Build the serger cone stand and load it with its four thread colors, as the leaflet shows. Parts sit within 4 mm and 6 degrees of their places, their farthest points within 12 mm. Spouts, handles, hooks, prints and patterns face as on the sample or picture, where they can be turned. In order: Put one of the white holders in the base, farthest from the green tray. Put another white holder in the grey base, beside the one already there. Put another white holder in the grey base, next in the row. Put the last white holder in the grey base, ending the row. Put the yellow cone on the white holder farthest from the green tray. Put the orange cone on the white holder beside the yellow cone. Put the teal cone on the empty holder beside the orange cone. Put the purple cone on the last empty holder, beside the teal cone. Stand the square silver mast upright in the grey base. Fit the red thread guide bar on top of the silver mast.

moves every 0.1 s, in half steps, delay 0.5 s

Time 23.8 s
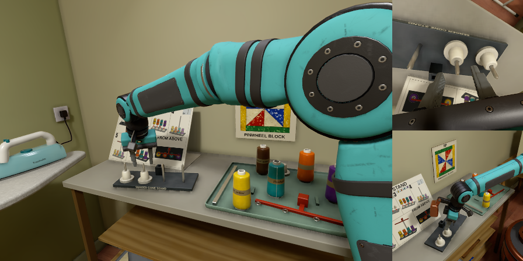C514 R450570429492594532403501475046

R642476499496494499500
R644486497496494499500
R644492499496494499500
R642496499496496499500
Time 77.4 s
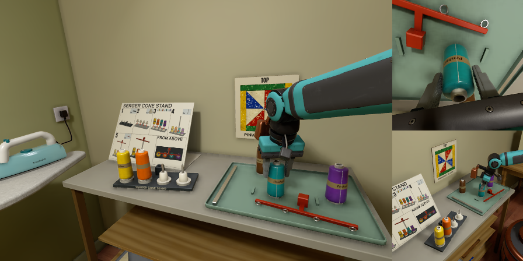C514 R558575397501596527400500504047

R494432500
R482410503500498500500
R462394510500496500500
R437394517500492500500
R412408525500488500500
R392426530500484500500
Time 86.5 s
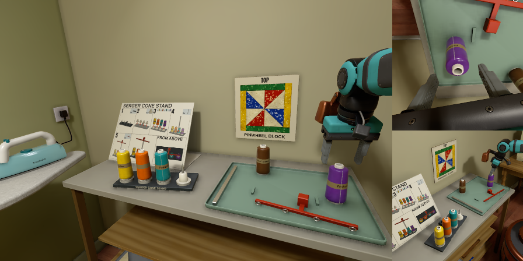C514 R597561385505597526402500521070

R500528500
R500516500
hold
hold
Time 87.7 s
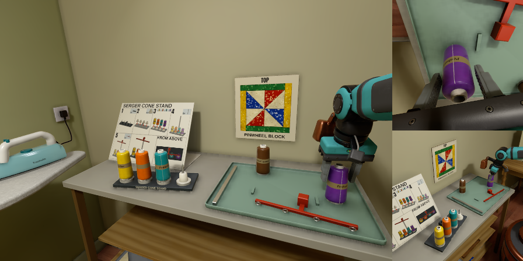C514 R597575386505597525402500521048

R494432500
R482410503500498500500
R462396510500494500500
R437394517500492500500
R411408527500488500500
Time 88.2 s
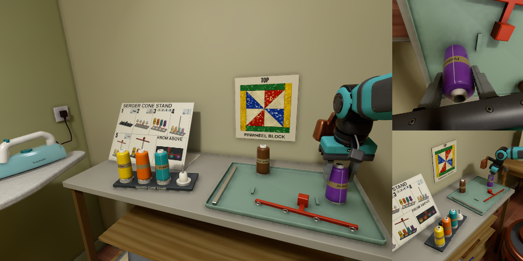C514 R597574386505597525402500521047

R393426532500484500500
R379446536500480500500
R373462537500478500500
R368476540501476502500
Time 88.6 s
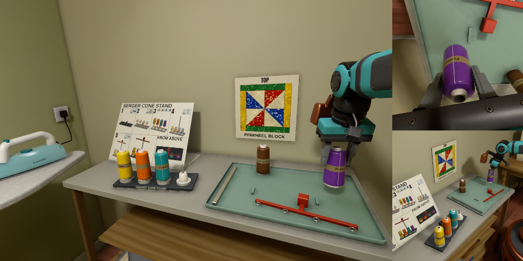C514 R593560387505597525402500519047

R366488539501476502500
R364494540501476502500
R364498538499476502500
R364498538499476502500
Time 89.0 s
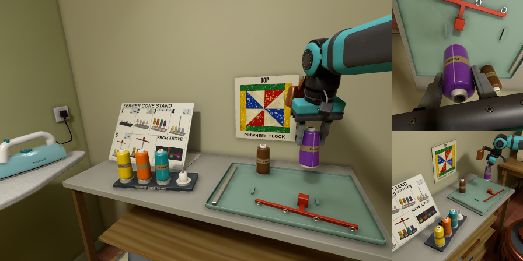C514 R576548393504597525401501510047

R366500539499476502500
R366500541499476502500
R366500541499476502500
R364500540501476502500
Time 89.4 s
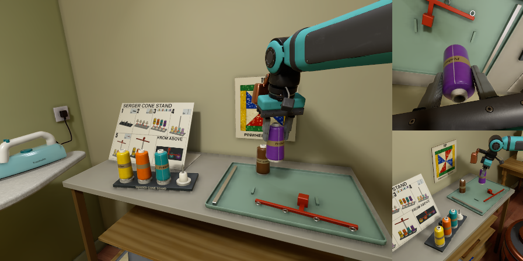C514 R554546400500597526400501497047

R366502539501476502500
R366502539501478502500
R368504540499480502500
R370508540499484502500
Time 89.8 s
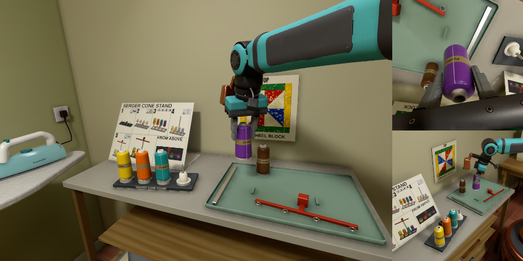C514 R532546406496597525401500483047

R378512536500488500500
R396516531502492501500
R416518524
R446520516
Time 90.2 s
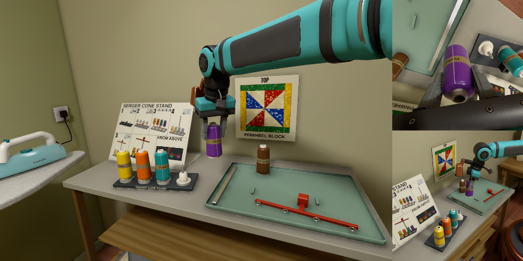C514 R510546413492597525404500470047

R471520508499498502500
R489514501
hold
hold
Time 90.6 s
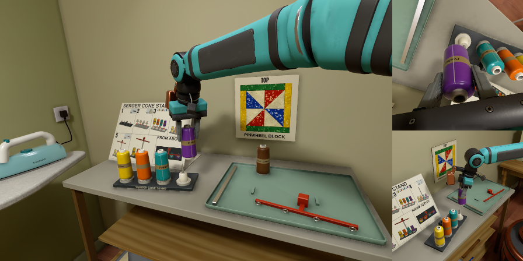C514 R490549419491597524407500464047

R502498499
hold
hold
hold
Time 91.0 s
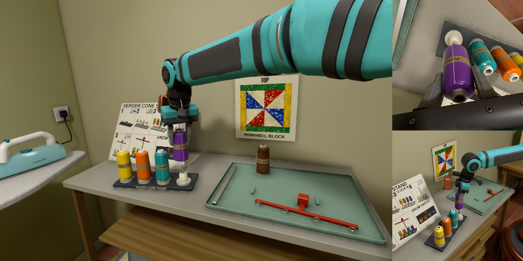C514 R484552421490597524407500463047

hold
R503496497
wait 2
R504510499
R504524499
R504542499
R502548499
R503548497
R503542497
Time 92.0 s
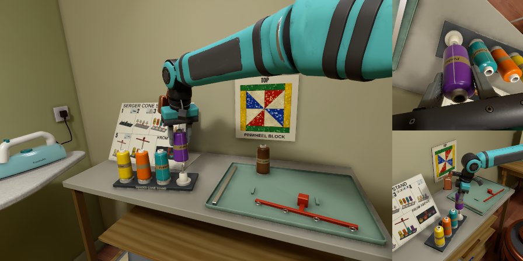C514 R485552421490597524407500463047

R501538496
R501534498
R501532498
R502530499
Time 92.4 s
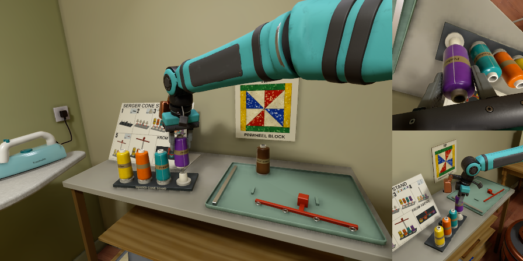C514 R485558421490597524407500463047

R502522499
R502514499
hold
R503502497
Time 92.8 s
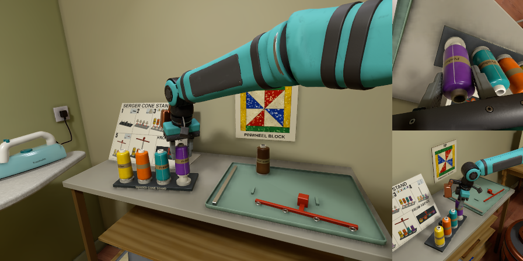C514 R485566421490597524407500463047

hold
hold
R501498498
hold
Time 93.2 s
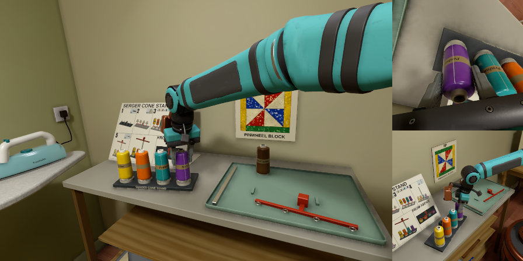C514 R485570421490597524407500463047

R501498498500500500511
hold
hold
hold
R502488499
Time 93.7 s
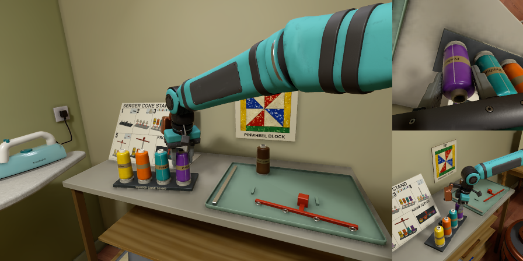C514 R485571421490597524407500463047

R502470499
R506446493
R513422485502502501500
R527418470506510502500
R547434451512520503500
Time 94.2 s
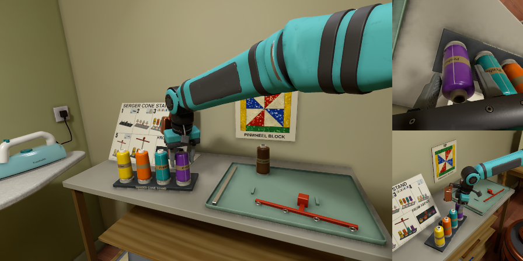C514 R485571421490597524407500463058

R559460438517530505500
R564480435521538506500
R561490440526542505500
R560498444526544503500
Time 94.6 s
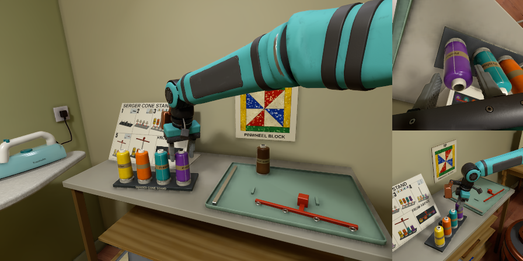C514 R486564421490597524407500463058

R561506447527542501473
R562518451525542501500
R559530461525542499466
R554544470526544497500
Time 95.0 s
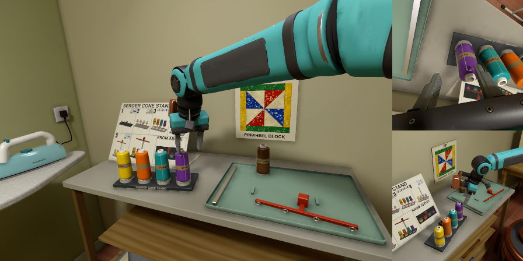C514 R494556412492594533403500477058

R549556483524544494500
R543568494525542493500
R537576502521538493500
R529580508518530495500
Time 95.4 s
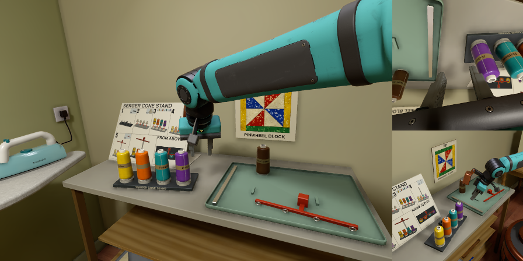C514 R504557403501588548400500502032

R522572510512522495500
R514556510
R509534507
R503516503
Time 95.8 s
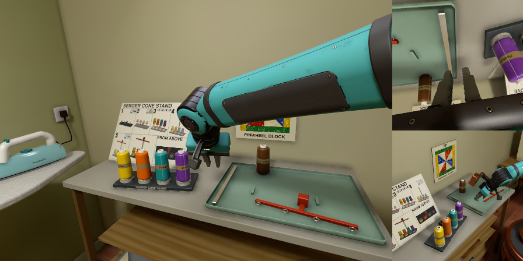C514 R512566400516580558404500526018

hold
hold
hold
hold
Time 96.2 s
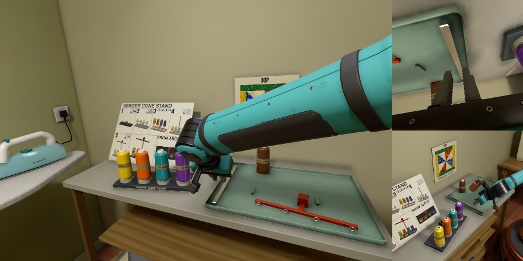C514 R516579402527574561409500540018

R504510501
R505522504
R507534506
R506536508
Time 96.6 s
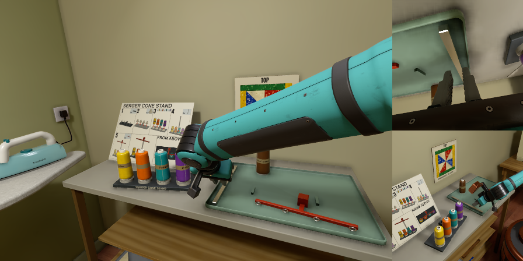C514 R516581402527574561409500541018

R506532508
R505524505
R503514503
hold
hold
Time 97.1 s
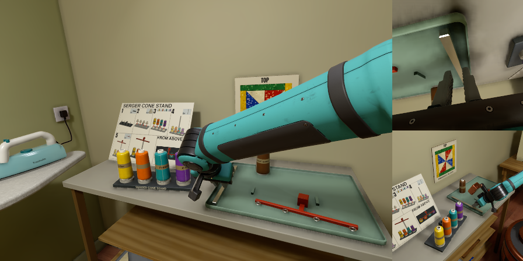C514 R517584403527574561409500541018

R502498499502500501482
hold
hold
hold
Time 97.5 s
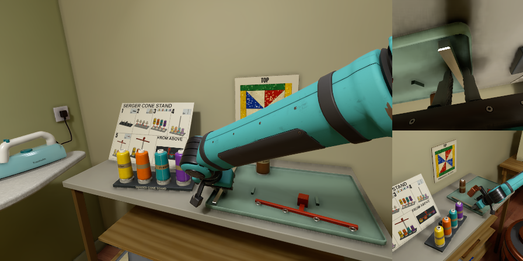C514 R517589404527574561409500541018

hold
hold
hold
hold
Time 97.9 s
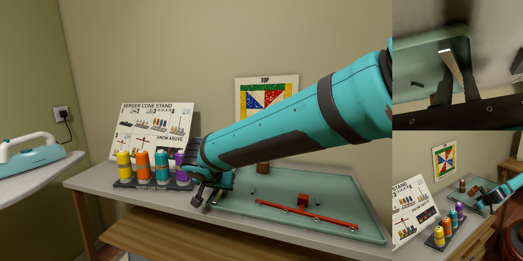C514 R518589404527574561409500540018

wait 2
R501480498
R501460498
R501426496498502501500
R501400496495506503500
R502376494490512506500
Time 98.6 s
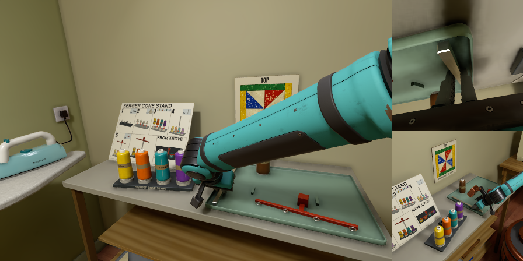C514 R518589404527574562409500541011

R502366494483518508500
R502366492478522512500
R501372490473526515500
R501382490470530518500
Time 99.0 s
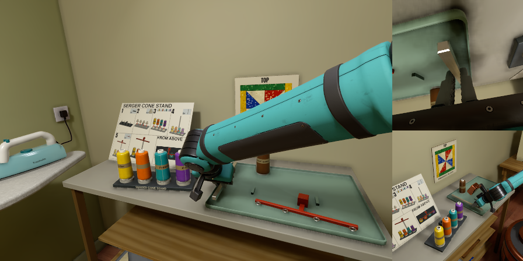C514 R518582404527575561409500541011

R499392489469532520500
R499400489471532523500
R499406489473532523500
R499406489474532524500
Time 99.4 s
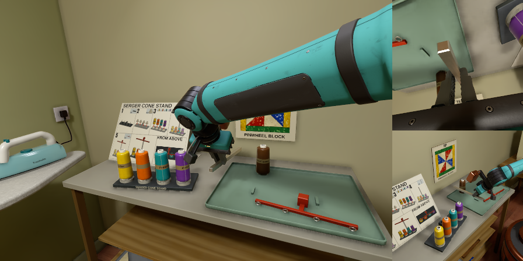C514 R518561404529582550413500550011

R496406491474532526500
R494406490476532526500
R494406492475532528500
R488406497479532529500
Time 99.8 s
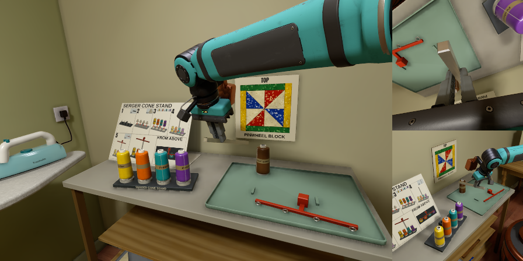C514 R517544402525592530424500565011

R482408505479532531500
R466418517481532532500
R450430529482532532500
R436452542484532533500
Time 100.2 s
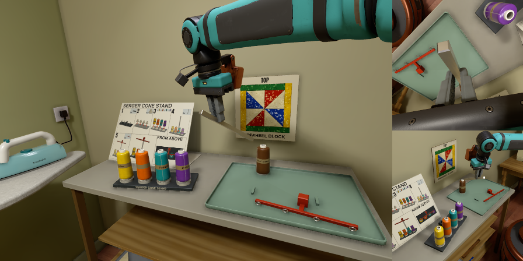C514 R516528401514598512437500578011

R426468548486532534500
R421482552488532536500
R420490554490532537500
R420494556492532537500
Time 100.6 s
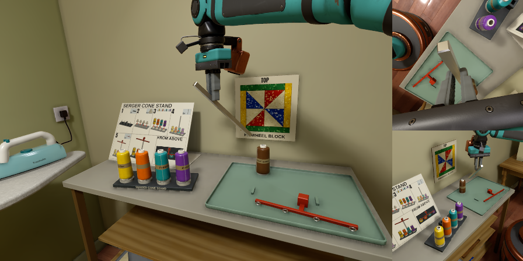C514 R512514402497600499453500588011

R419494558492532537500
R419494558493532538500
R419492560495532538500
R418492562499532539500
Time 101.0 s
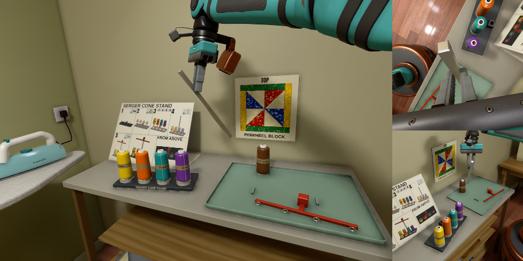C514 R500509410477597493470500595011

R417494566502532538500
R411504570502532538500
R409522572502532536500
R419556564503528532500
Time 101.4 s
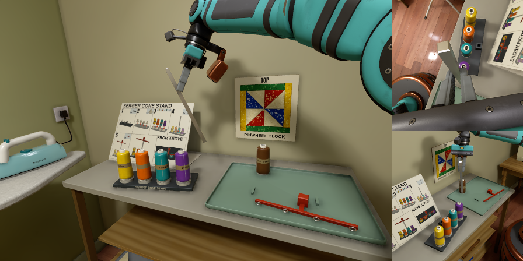C514 R486508420456590495488500599011

R441584548505524526500
R468596526505516518500
R488590511503512511500
R499570502
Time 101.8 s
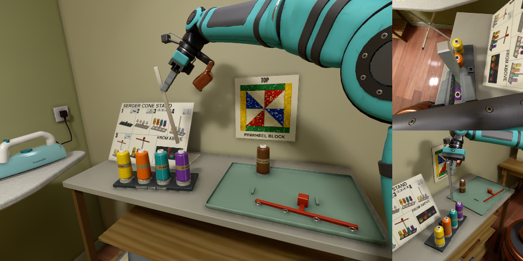C514 R472508432438578504506500600011

R503550497
R503528497
hold
hold
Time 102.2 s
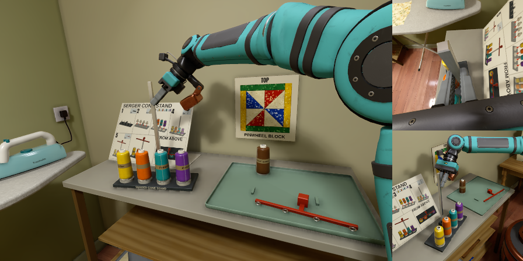C514 R462521440428568514519500598011

hold
hold
R502500499
R501504498
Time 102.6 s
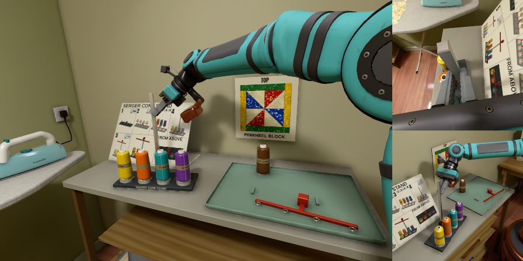C514 R462530440427567515521500598011

R501508496
R501510496
R503510497
R502510499
R502512499
R502512499
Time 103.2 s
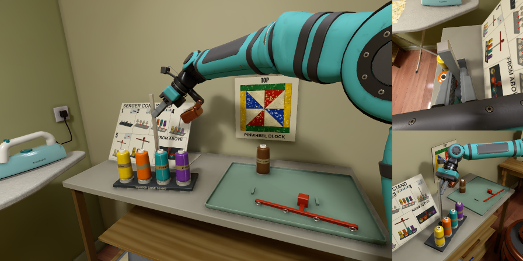C514 R462531440428567515521500598011

R502514499
R501516498
R501518498
R501518498
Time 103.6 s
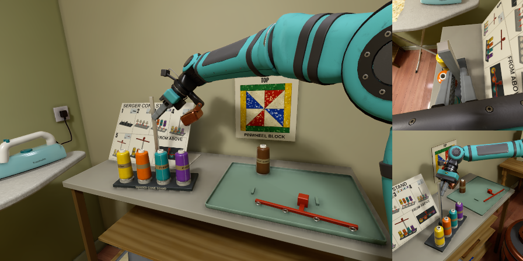C514 R462533440428567515521500598011

R501518498
R501518498
R501518498
R500518500
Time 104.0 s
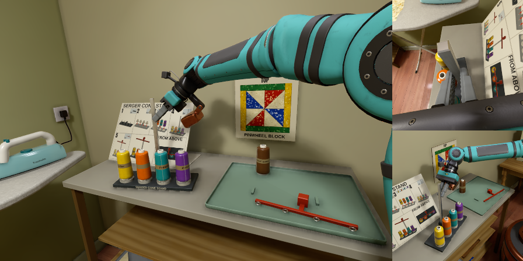C514 R462535440427567515521500598011

R500518500
R500518500
R501520498
R501518498
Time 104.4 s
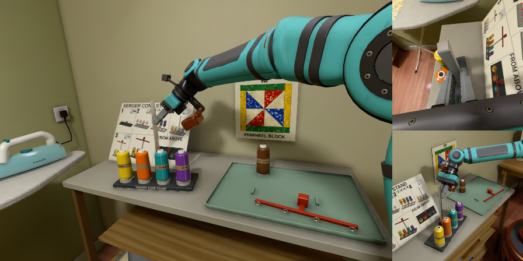C514 R462537440427567515521500598011

R501518498
hold
hold
hold
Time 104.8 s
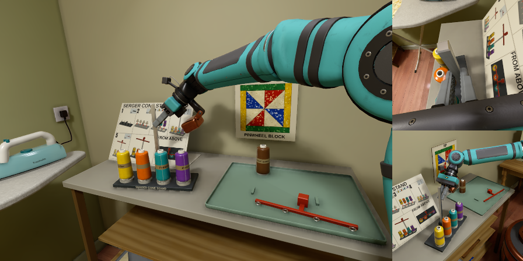C514 R462540440427567515521500598011

R500504500
R498498499
R498496499
R501494498501500498523
